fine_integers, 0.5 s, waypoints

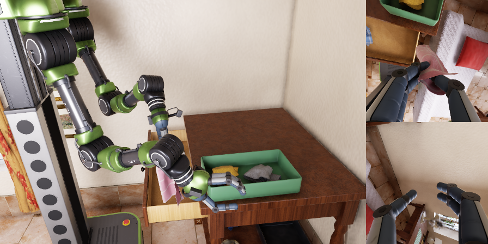R 582 -610 1011, 90 -28 -32, 34 2 94, 40, tips 0 -29 145, 12 28 147, -12 28 146. L 419 -302 1019, 11 -10 -99, 7 -99 10, 0, tips 0 1 143, 12 -4 147, -12 -4 148. Base. Camera 369 -1182 1542, 12 89 -43, 99 -16 -5
58198,-61048,101150,15181,12650,7713,3974,0,-2909,14540,1151,2770,14663,-1152,2780,14647,41870,-30167,101927,30348,1175,1648,0,0,102,14275,1151,-351,14708,-1152,-384,14770,0,0,0

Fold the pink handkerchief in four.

58193,-61042,101152,15178,12651,7712,3972,0,-2917,14535,1151,2781,14657,-1151,2791,14641,41934,-31400,100279,30254,3469,1723,0,0,-2436,12527,1152,2182,13119,-1151,2415,13093,-1,2,0
